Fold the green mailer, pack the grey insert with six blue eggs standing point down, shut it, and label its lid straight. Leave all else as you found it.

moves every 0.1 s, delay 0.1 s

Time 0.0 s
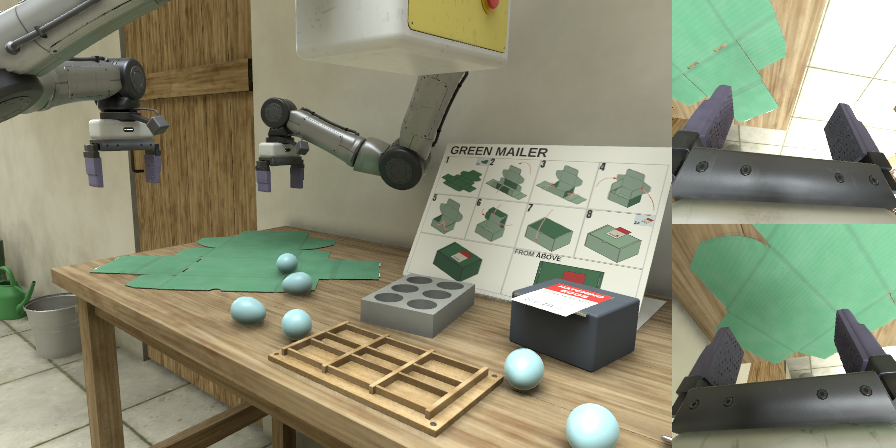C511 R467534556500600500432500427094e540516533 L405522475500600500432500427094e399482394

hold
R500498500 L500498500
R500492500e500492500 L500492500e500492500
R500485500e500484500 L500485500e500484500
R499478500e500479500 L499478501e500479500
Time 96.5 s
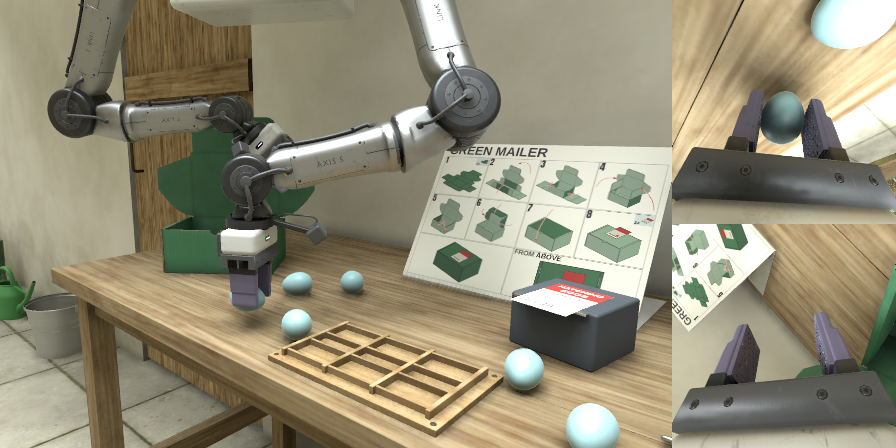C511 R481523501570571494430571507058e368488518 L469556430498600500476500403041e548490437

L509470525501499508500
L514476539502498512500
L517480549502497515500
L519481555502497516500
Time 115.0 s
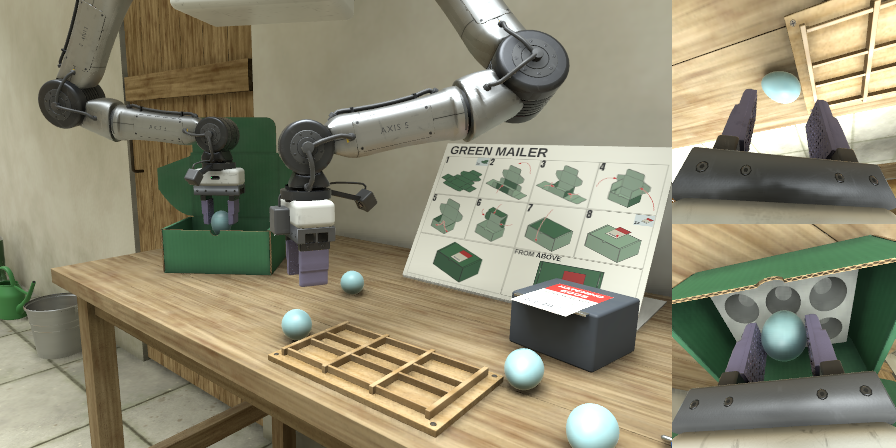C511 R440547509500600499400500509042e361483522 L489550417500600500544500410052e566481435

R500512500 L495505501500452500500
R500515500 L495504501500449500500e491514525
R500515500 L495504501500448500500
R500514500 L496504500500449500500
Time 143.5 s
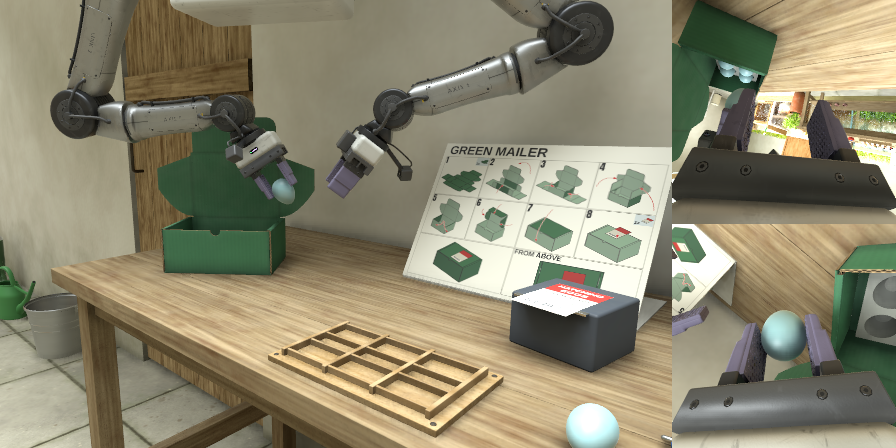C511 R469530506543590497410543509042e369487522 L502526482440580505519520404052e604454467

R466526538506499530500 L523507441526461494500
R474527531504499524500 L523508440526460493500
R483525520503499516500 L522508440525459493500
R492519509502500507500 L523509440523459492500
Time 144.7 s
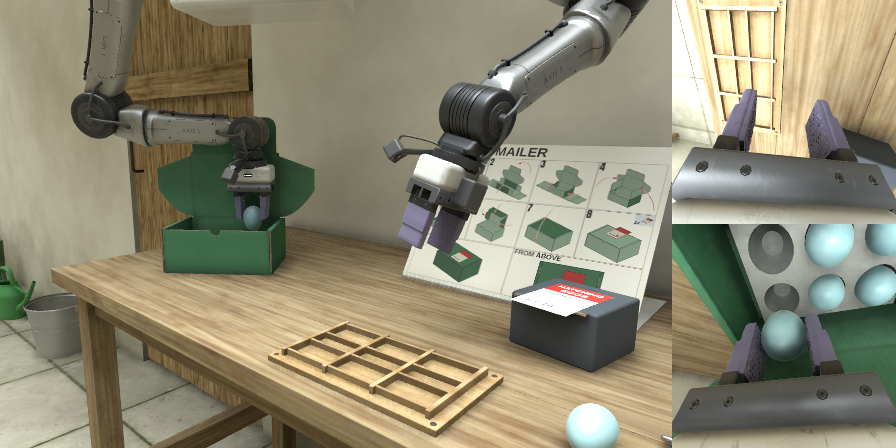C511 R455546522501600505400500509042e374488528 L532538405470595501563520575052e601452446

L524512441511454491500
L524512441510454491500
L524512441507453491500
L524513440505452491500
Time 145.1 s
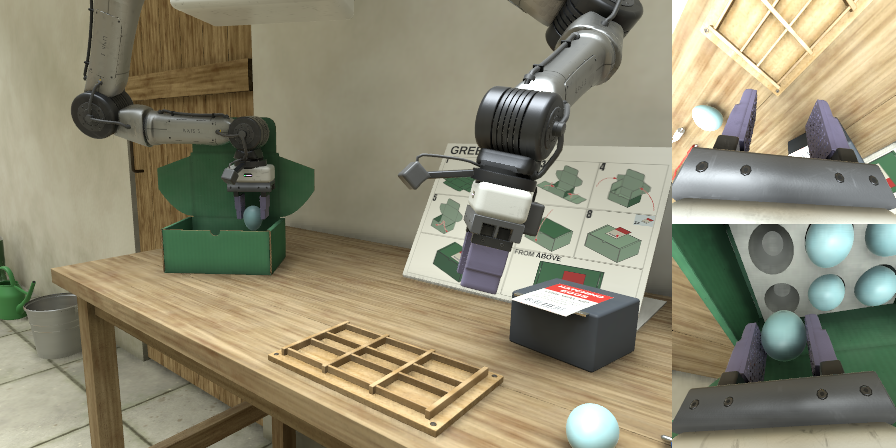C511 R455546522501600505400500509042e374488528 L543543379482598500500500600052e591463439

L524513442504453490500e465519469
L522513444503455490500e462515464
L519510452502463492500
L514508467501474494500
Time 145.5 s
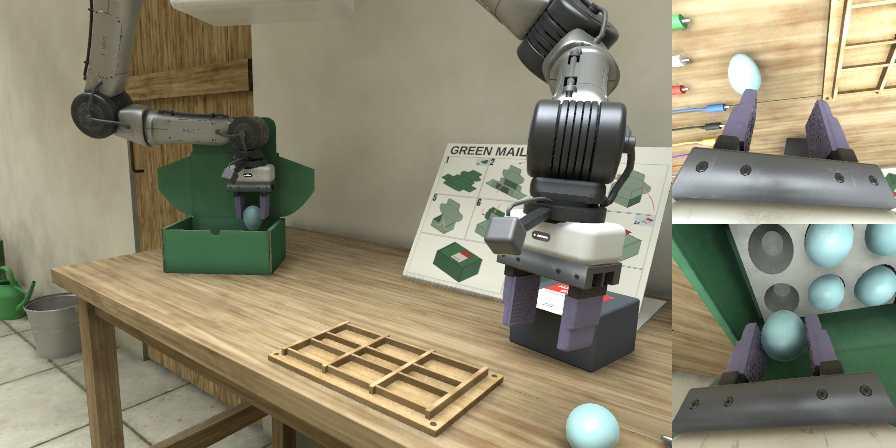C511 R455546522501600505400500509042e374488528 L552548354496600499436498577052e575470425

L509505482501485496500
hold
L501500498
hold
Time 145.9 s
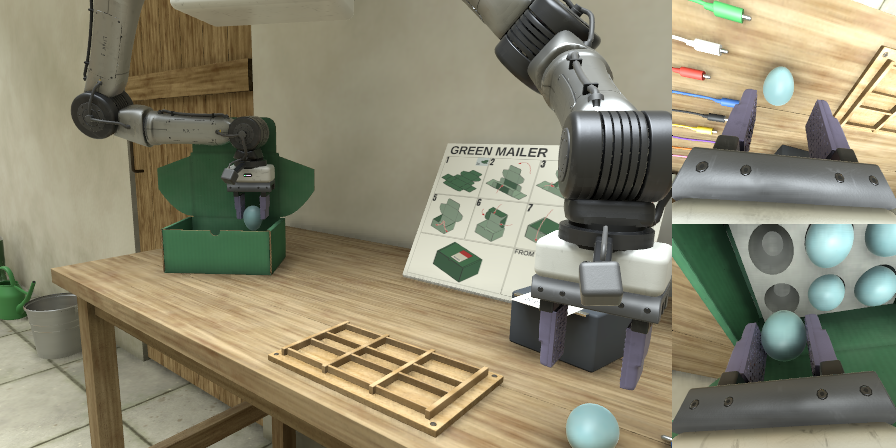C511 R455546522501600505400500509042e374488528 L555550348499600501423499563052e570470421

hold
R500504500 L501505501
R500509500 L503511503500501500500
R501516500 L504518504500502500500
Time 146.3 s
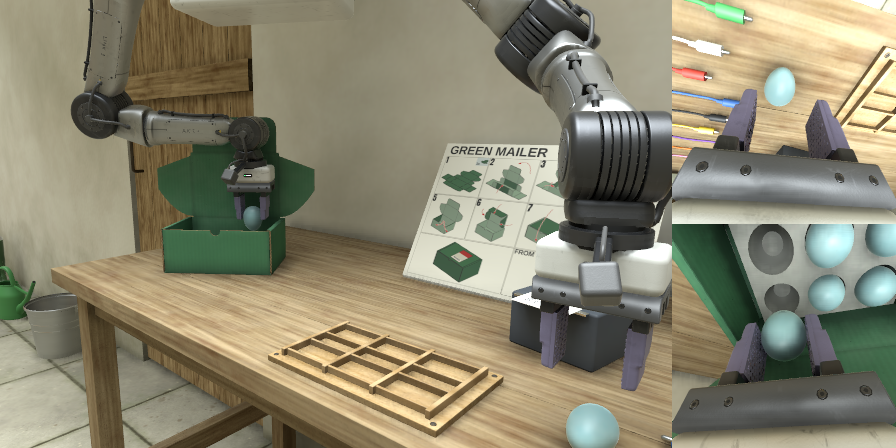C511 R455548522501600505400500509042e374488528 L556552348500600500423500564052e569471421

R501521500500501500500 L504524504500503500500
R501522500 L503526503
R500521501 L502524501
R500517501 L501520500499501499500
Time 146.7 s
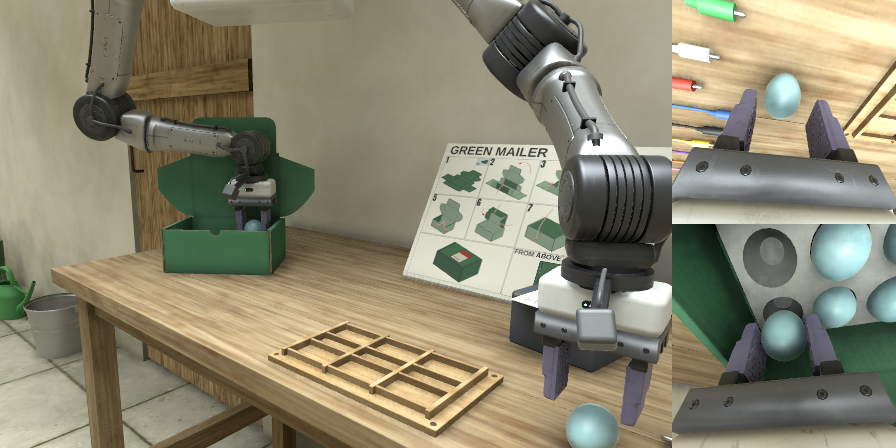C511 R455556522500600505400500510042e376489526 L557561349500600501425499566052e562474419

R500512500 L500515499
R501508500 L500510500500500500500
R500505500500500500510 L500505500500500500486
R500502499500500500505 L500501500500500500500
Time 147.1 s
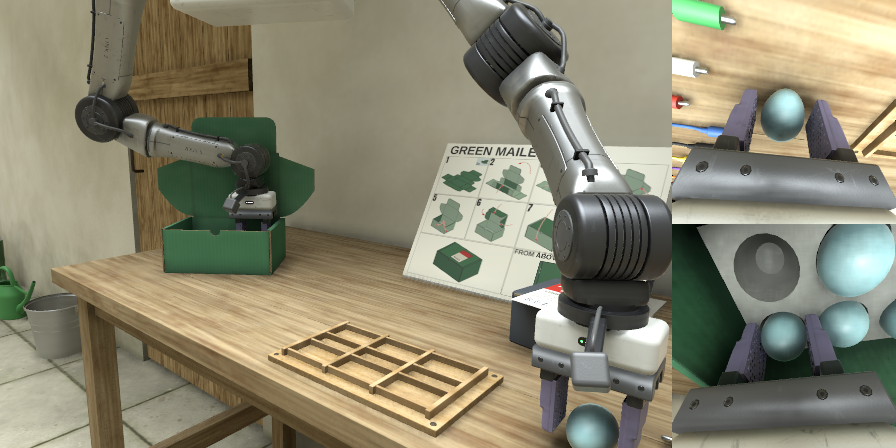C511 R455561522500600505400500510042e377490526 L557567349500600500425500567052e558475416

R500500500
L500500500
hold
hold
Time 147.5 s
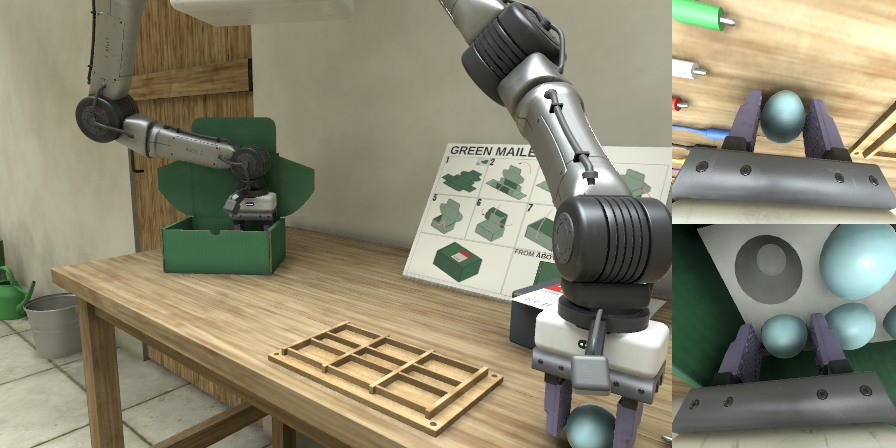C511 R455561522500600505400500510047e377490526 L557567349500600500425500567041e558475416

R499499500 L500499500
R500496500 L500494500500500500496
R500492500500500500511 L500487500
R501483500 L500476501500501500500
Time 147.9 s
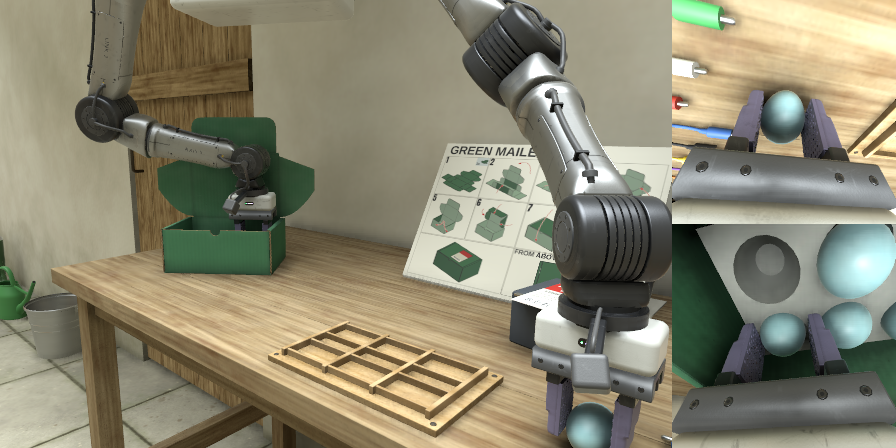C511 R455560522500600505400500510047e377490526 L557565349500600500425500567040e560474418

R500474500 L499468505500504501500e533491515
R502465497499500498500 L493468516499513503500e539489523
R504460492499500494500 L486474531498525505500e541489530
R508459482497500486500 L479482546497537507500e541487535
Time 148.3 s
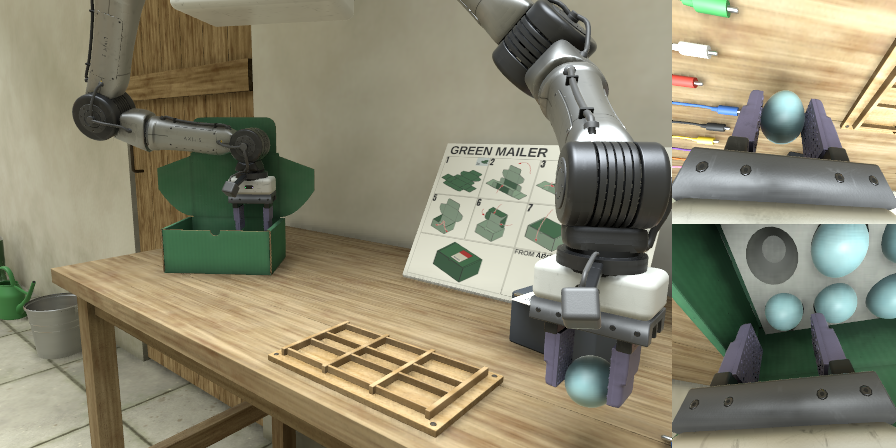C511 R456545520505600505401504510058e373488527 L554551356497600498440499580040e577470428

R514460471495500478500 L474487556497544509500e539484534
R522463463494501472500 L472489560496548509500e536481530
R530468462495501469500 L473489561495549509500
R538475465496500469500 L473490561493549509500
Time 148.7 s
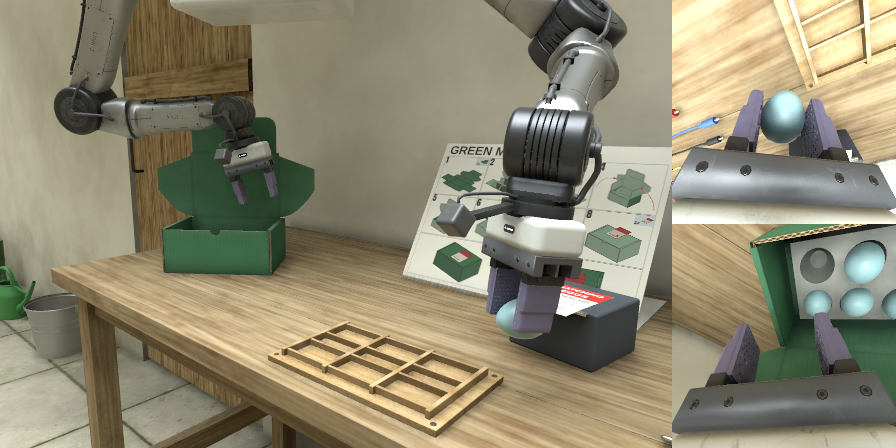C511 R463531508536593498407536509058e365486521 L544547378485599498496501600040e592462441

R541481471496500471500 L473490561491548510500
R534487479497501478500 L473491562489548510500
R522492487499500486500 L473491561488547510500
R511496494500500493500 L472491561486547510500
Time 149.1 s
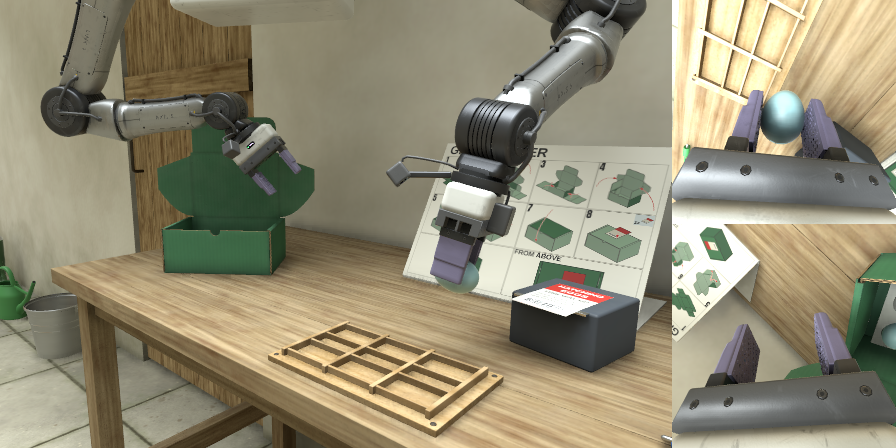C511 R478523497567574494427568507058e366488513 L533542404471596500561519577040e601454448

R503499497 L472491561485547510500
R500500500500500499500 L473492561483545510500
L472493560480544510500
L473493560479543510500
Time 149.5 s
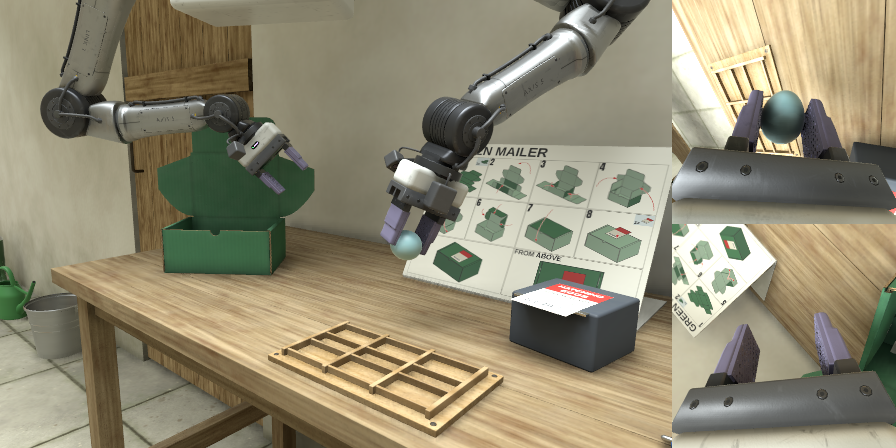C511 R480522496570571494430571507058e366488513 L521539431458591501590542514040e604450454

R500501501 L473493561479543510500
L473493560478542510500
R500500500 L473493560476542509500
L474494560475541507500
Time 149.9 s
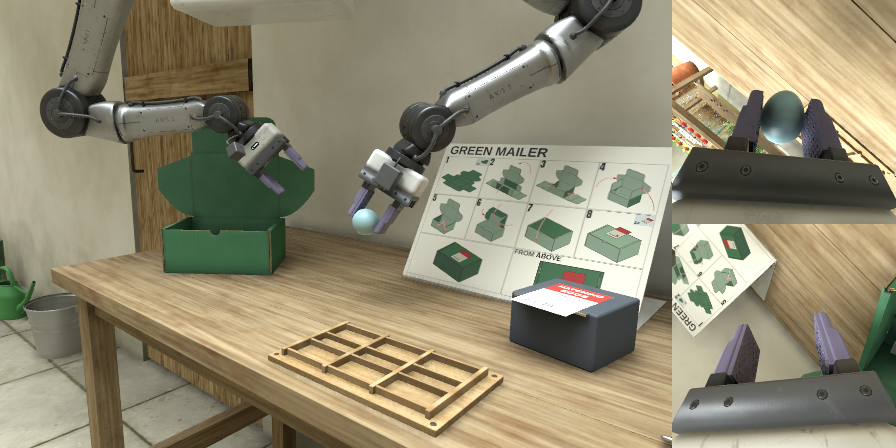C511 R480523496570571494430571507058e366488513 L510536457446584503569547445040e603454461

L474495560474540506500e490518519
L473496559473539506500
L474496556473537506500
L474496546479530504500
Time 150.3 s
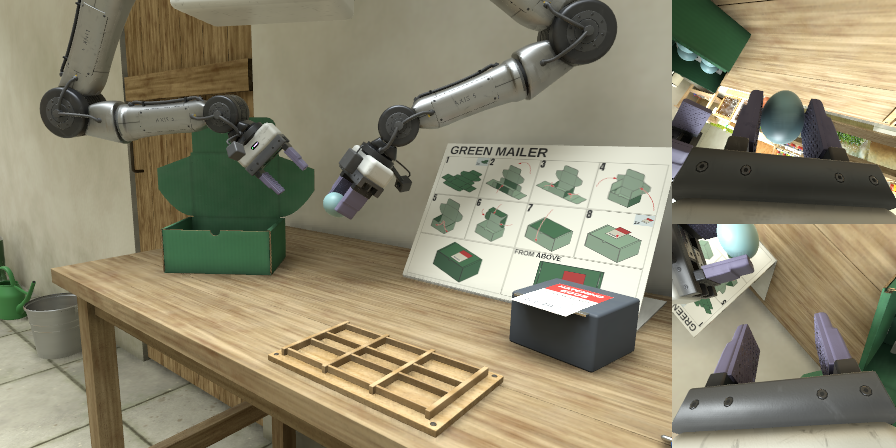C511 R480523496570571494430571507058e366488513 L497533486440580505512515402040e598462471

L475497532485521503500
L480499517492512502500
L488500507497505501500
L495500501
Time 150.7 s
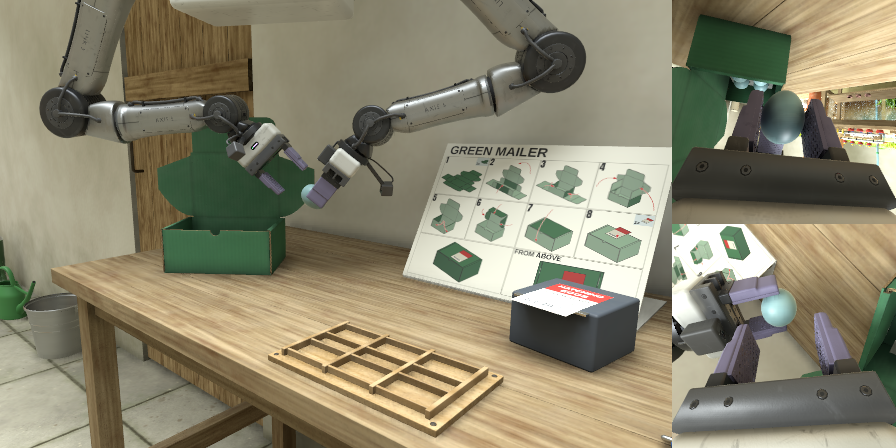C511 R479523496570571494430571507058e366488513 L489533495438579506491500400040e592469475

hold
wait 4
L500500499
hold
hold
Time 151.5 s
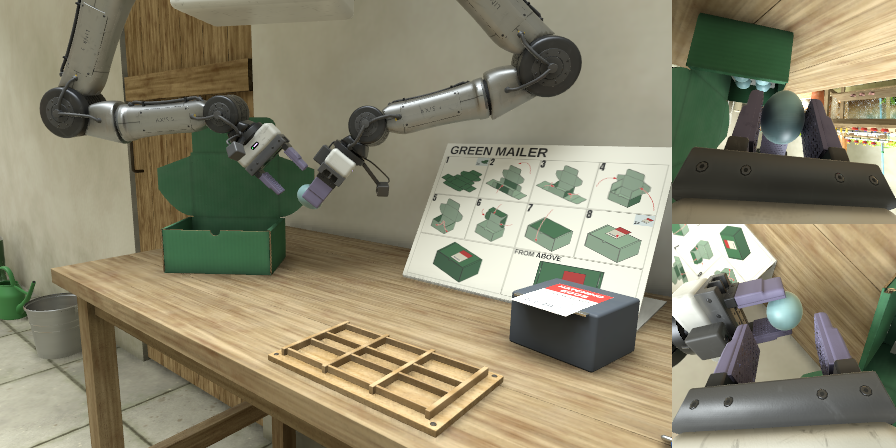C511 R480523496570571494430571507058e366488513 L488533495438578506490500400040e592470475

hold
R503503500
R506507500
R510511499500500501500
R513513499 L500499500
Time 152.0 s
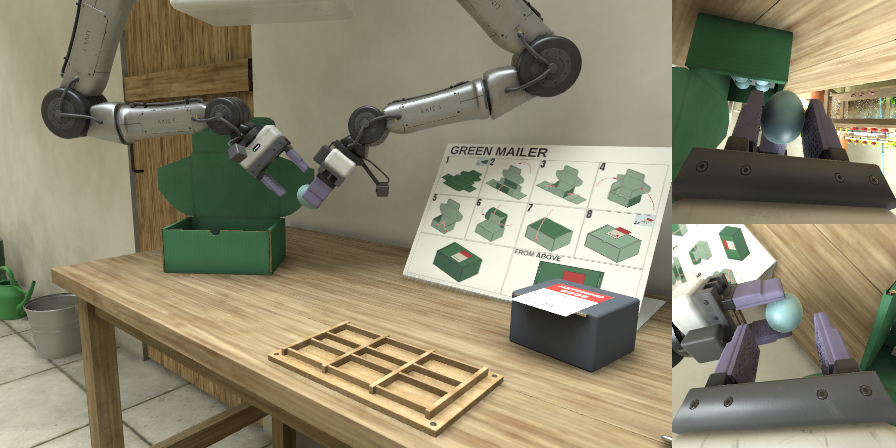C511 R481525496570571494429570507058e369490512 L488533495438579506490500400040e592470475

R513514499
R511512499
R507508499500500501500
R505504500
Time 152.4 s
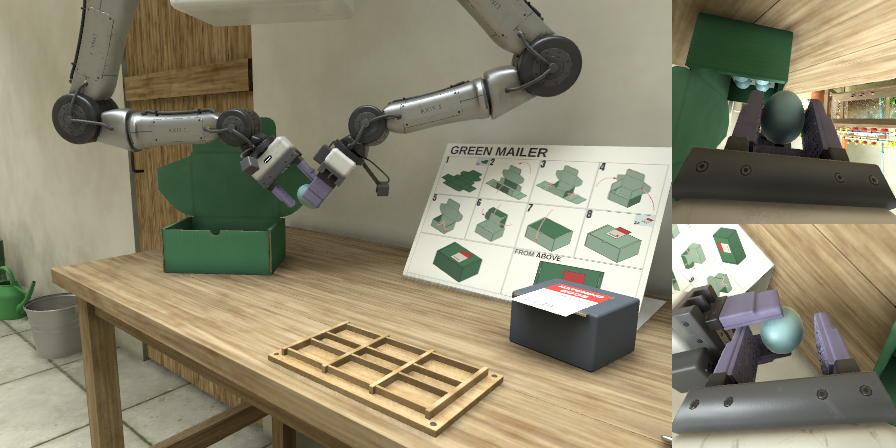C511 R486530495570571494429570507058e374492511 L488532495438578506490500400040e592470475

R502502500
hold
R500500500500500500481
R500500500
hold
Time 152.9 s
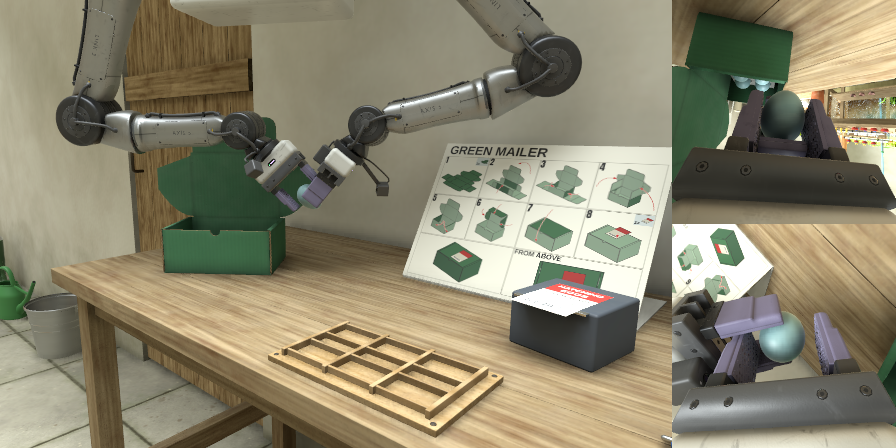C511 R487531495569572494428570507058e375492511 L488532495438578506490500400040e592470475

hold
hold
L500500500
hold
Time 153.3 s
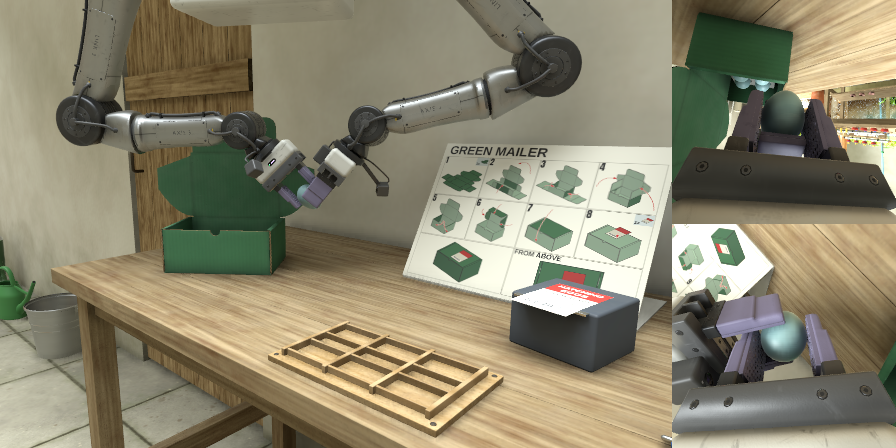C511 R487531495569572494429570507042e375492511 L488533495438579506490500400040e592470475

R499501500500500500495
hold
hold
R500500500 L501499500500500500515
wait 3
L500500500
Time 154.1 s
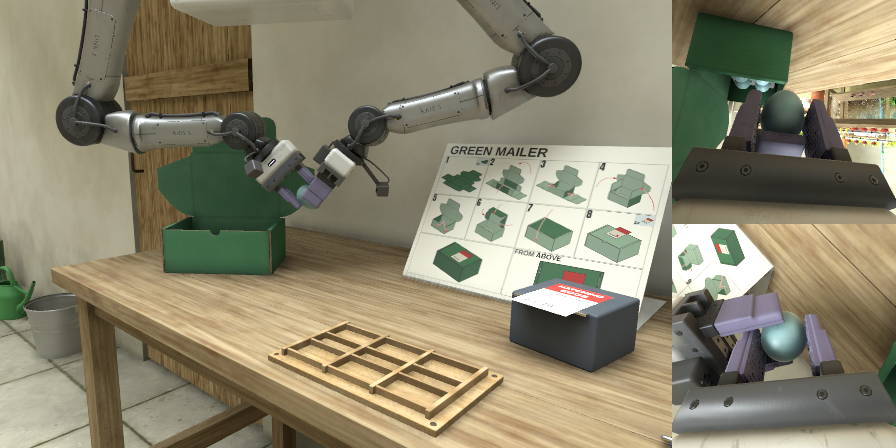C511 R487531495569572494428570507042e375492511 L488532495438579506490500400053e592470475

hold
R498498500 L502498500
R495494501 L507494499
R487492504500500503500 L514489499500500498500
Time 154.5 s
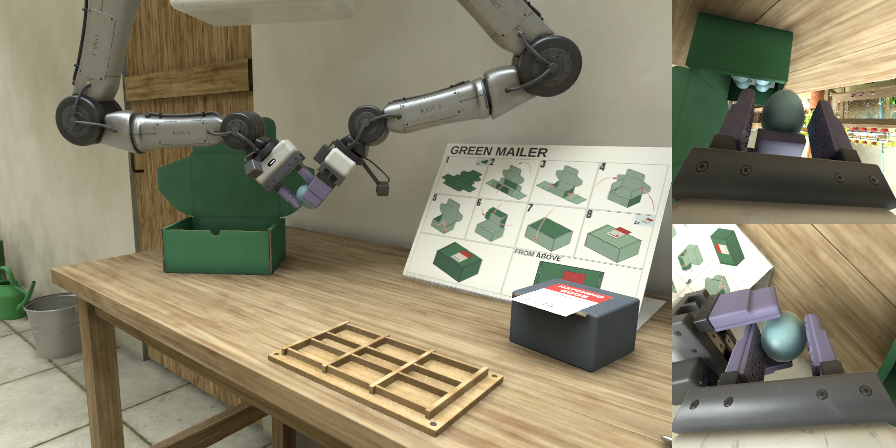C511 R487530495569572494429570507042e374492512 L489532495438579506490500400055e593468475

R478492508501500508500 L520486501500500496500
R468497514502500516500e488491517 L520489505499500492500
R459506520502500525500e493492522 L516498510498500485500
R454516522502500532500 L511507515498500479500
